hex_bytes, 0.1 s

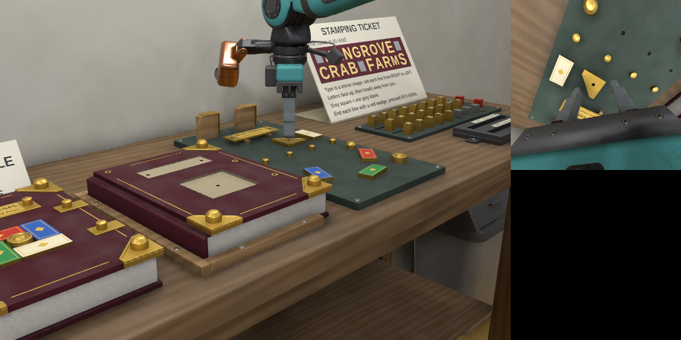R 61 275 1063, 0 100 0, -5 0 -100, 54. Base. Camera 315, 0 32 95, 100 1 0

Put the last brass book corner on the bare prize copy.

7FD80182F800800800837800800800
